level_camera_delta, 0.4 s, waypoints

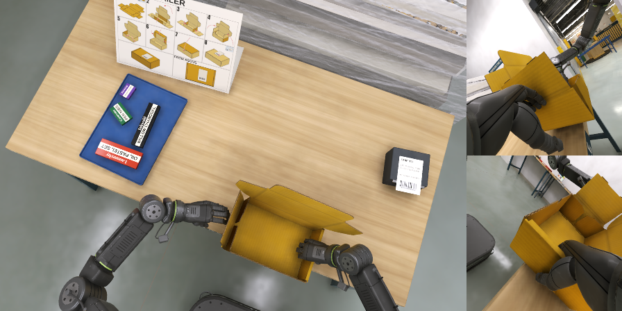R 247 1348 61, -1 100 0, -96 -1 27, 5, tips 13 35 104, 17 53 104, 3 53 104, -11 52 101, -24 52 92. L -38 1252 154, 53 84 -14, -85 52 -9, 63, tips 13 -1 105, 18 -76 106, 3 -77 105, -10 -78 103, -23 -77 91. Base. Camera 2165, 1 96 28, 100 -1 0

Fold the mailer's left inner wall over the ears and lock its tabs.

R500504500500501499495t501513495i500492497m500499499r500500500l500500500 L562514491519531513501t500500500i500497500m501499500l500498499 B500500500
